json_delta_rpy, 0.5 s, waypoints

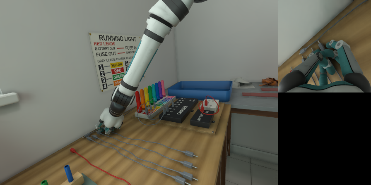R 817 131 10, 68 -6 -73, -73 7 -68, 21, tips 0 29 97, 20 -7 147, 11 -7 121, 3 -12 114, -19 -6 146. Base. Camera 308 489 319, 59 -77 -24, -80 -58 -13

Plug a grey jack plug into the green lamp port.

{"arm": {"position": {"x": 5.3, "y": 2.3, "z": -0.2}, "grip": 0.14, "thumb": {"thumb_x": 0.0, "thumb_y": -1.5, "thumb_z": 3.2}, "index": {"index_x": 0.1, "index_y": 0.4, "index_z": -0.1}, "middle": {"middle_x": -5.0, "middle_y": -2.2, "middle_z": -4.1}, "ring": {"ring_x": 7.6, "ring_y": -2.6, "ring_z": -11.7}, "little": {"little_x": -0.6, "little_y": 0.9, "little_z": -0.4}}, "base": {"forward": 0.0, "left": -0.1, "turn_left": 0.0}}
